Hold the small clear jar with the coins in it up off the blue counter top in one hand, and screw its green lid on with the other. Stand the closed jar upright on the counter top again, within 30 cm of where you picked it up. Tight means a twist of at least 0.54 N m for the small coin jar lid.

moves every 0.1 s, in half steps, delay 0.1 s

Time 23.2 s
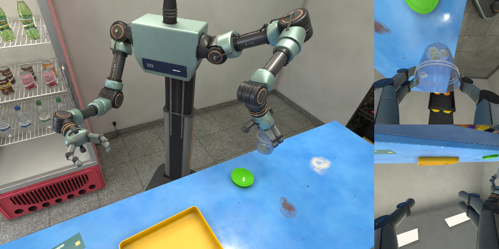C540 R432649378574500432568500574085t500448646i512550647m488550647e413667492 L587644409548586517456507589069t500544645i512457647m488459646e601560458

L468496539491430508500
L465496536493430507500
L464496531496428507500
L465496527498430510500
L464498523500434511500
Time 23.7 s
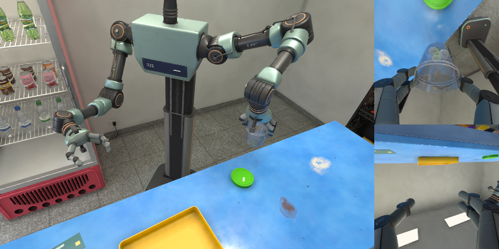C540 R433649378574500432568500574085t500448646i512550647m488550647e413667492 L578644418524590535410507542069t500544645i512457647m488459646e605564461

L468498516500444511500
L477498511500458508500
L483498508500472506500
hold
L494496505
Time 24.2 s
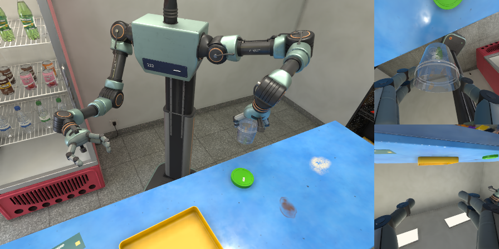C540 R433649378574500432568500574085t500448646i512550647m488550647e413667492 L570644421497591540400498497069t500544645i512457647m488459646e613579465

L497496506500500500500
hold
hold
hold
hold
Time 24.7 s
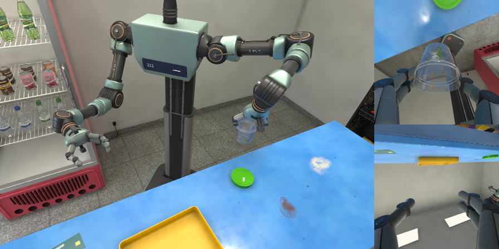C540 R432649378574500432568500574085t500448646i512550647m488550647e413667492 L569643421497591540400498496069t500544645i512457647m488459646e613580465

L501498507
hold
hold
L500498506
hold
hold
